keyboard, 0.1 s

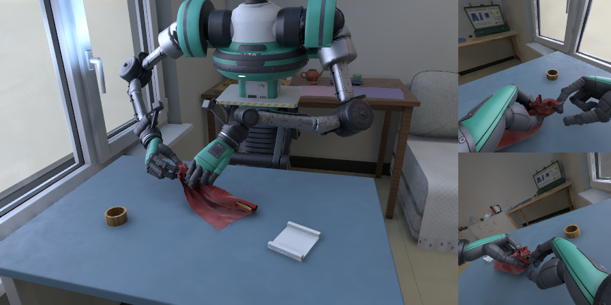R -149 407 850, 81 46 -35, -40 0 -92, 10, tips 15 35 124, 24 60 125, 6 60 125, -10 40 63, -21 39 58. L -107 418 803, -44 87 23, 46 -1 89, 1, tips 15 -37 126, 25 -55 126, 7 -53 127, -10 -43 56, -22 -42 51. Base. Camera 478, -1 39 92, 100 3 0

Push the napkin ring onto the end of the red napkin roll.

R> z8 L> x1
